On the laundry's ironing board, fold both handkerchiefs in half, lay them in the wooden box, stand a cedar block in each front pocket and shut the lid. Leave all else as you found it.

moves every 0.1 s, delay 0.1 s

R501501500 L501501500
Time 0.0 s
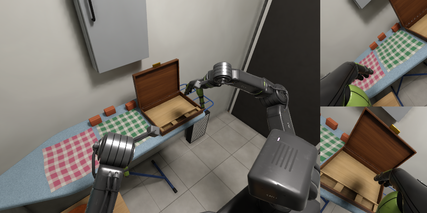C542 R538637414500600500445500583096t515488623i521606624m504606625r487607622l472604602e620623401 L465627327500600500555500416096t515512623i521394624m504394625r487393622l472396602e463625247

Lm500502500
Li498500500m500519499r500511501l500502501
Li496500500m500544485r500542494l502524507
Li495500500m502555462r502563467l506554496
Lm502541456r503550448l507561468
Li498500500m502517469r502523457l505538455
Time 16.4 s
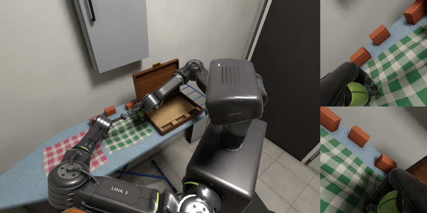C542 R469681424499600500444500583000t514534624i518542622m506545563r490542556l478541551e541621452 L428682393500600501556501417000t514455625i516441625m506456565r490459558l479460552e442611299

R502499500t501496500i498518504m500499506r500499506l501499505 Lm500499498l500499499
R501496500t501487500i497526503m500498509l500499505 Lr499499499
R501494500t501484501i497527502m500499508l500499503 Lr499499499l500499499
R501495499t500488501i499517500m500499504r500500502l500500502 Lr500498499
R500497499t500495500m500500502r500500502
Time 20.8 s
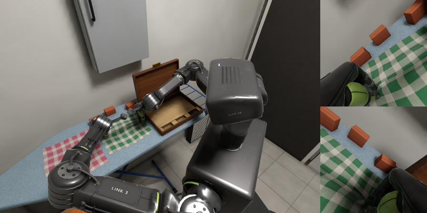C542 R469681424500600500444500583003t515529625i517550625m506543575r490541566l479539559e541621453 L428682393500600500557501418000t514455625i516441625m506455563r490457556l478458551e442611299

Rt501512497i502491497m500500498r500500498l500501498
Rt502519495i503486494m500500497r500500497l500500497
R501504500t502520494i503484493m500500497
Rt502520494i503484492m500500497r500500497l501500498
Rm500500497r500500497l501501498
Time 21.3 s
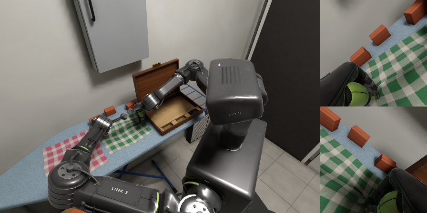C542 R469681424500600500444500583000t515532624i517548625m506543571r490540562l479539556e541621453 L428682393500600501557501418000t514455625i516441625m506455563r490457556l478458551e442611299

Ri503483492m500500497l501501498
Rm500500497r500500497l500500498
Rm500500497l500500498
Rm500500497r500501497l500500498
Rm500500497l500501498 L501504499
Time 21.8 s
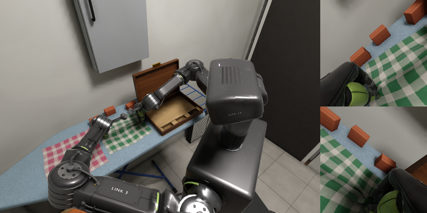C542 R469681424500600500444500583000t515533624i518548625m506543566r490541558l479540553e541621453 L428682393500600501557501418000t514455625i516441625m506455563r490457556l478458551e442611299

R500500500500499500500 L501500499499499500500
R501493500500498500500m500501498r499501499l500501499 L501493499499498500500
R501481500500497500500r499501499l500501499 L501481499500497500500t502481493
R502468498500497500500m500501499 L501467499500497500500
R502457497m500501499r500501499 L501456498
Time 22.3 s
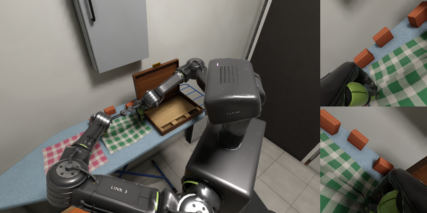C542 R469673425500600500441500580000t515533624i518549625m506544563r490542557l478541551e543618453 L428674393500600500560500420000t514454625i516441625m506455563r490457556l478458551e443607298

R502451498 L501451499e507475496
R501449498501501500500 L500450499500501500500e508475497
R502453498 L501453500e507480498
R502465497500501499500 L501465500500501499500e505486500
R501477498 L501477500
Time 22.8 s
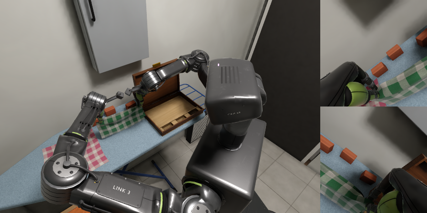C542 R470649424500600500441500581000t515533624i518549625m506545563r490543556l478542551e544606451 L428649393500600500559500419000t514454625i516440626m506455563r490457556l478458551e446596296

R500489499 L500489499500501500500
L500497499
hold
hold
hold
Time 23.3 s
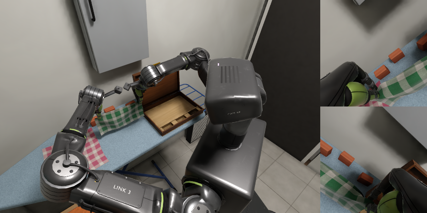C542 R470646424501600500442500581000t515533624i518549625m506545563r490543556l478542551e544605451 L428646393500600500558500419000t514454625i516440626m506455563r490457556l478458551e446595296

hold
R501501498
hold
hold
R501501499
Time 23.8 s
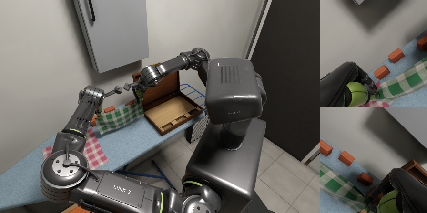C542 R470646423501600500442500581000t515533624i518549625m506545563r490543556l478542551e544605451 L428646393500600500558500419000t514454625i516440626m506455563r490457556l478458551e446595296

hold
R501501499
hold
hold
hold
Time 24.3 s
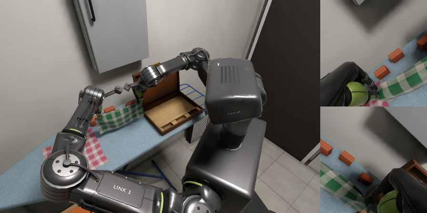C542 R470646423501600500441500581000t515533624i518549625m506545563r490543556l478542551e544605451 L428646393500600500558500419000t514454625i516440626m506455563r490457556l478458551e446595296

hold
hold
R502504497 L502505497
R505510494500500501500 L505510494
R508518490 L508518490500499500500
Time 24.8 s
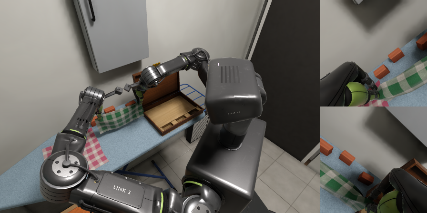C542 R471648422500600500441500581000t515533624i518549625m506545563r490543556l478542551e544606451 L429648392500600500558500419000t514454625i516440626m506455563r490457556l478458551e446595295

R511525486 L510525485
R515530481 L514531480
R517532476 L517533477e497506482
R519533474 L519533475
R520532474 L520532474
